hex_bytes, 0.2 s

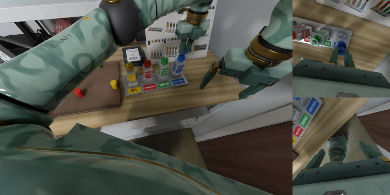R 244 257 178, 0 100 -1, 95 0 -31, 110. L 178 291 422, 1 100 -1, 97 0 23, 18. Base. Head 18 60. Camera 458, 0 87 50, 100 0 0

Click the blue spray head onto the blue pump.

8008008008008008000008037FD7C6800800800FFF800800800800800
